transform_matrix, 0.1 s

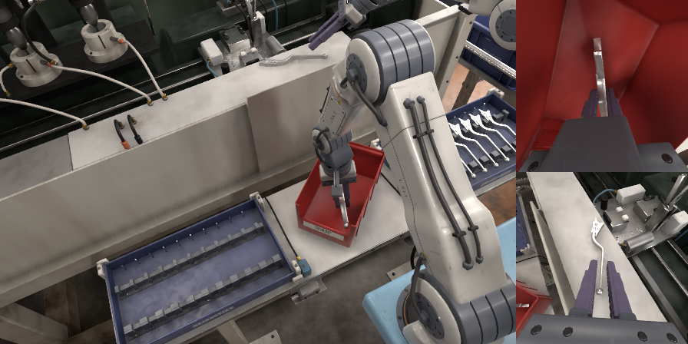R 949 33 297, 36 61 -70, 86 -50 0, 15. L 626 127 40, -15 -10 -98, -42 -89 15, 13. Camera 239 444 846, 58 -16 -80, -41 -91 -11
right matrix: 0.352 0.865 0.358 0.949 0.611 -0.502 0.612 0.033 0.709 0.003 -0.705 0.297; gripper: 0.015
left matrix: 0.894 -0.422 -0.152 0.626 -0.438 -0.893 -0.098 0.127 -0.095 0.154 -0.984 0.040; gripper: 0.013

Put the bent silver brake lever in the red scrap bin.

right matrix: 0.352 0.869 0.347 0.956 0.615 -0.494 0.614 0.038 0.705 -0.003 -0.709 0.276; gripper: 0.008
left matrix: 0.839 -0.521 -0.158 0.631 -0.544 -0.819 -0.184 0.114 -0.033 0.240 -0.970 0.039; gripper: 0.000
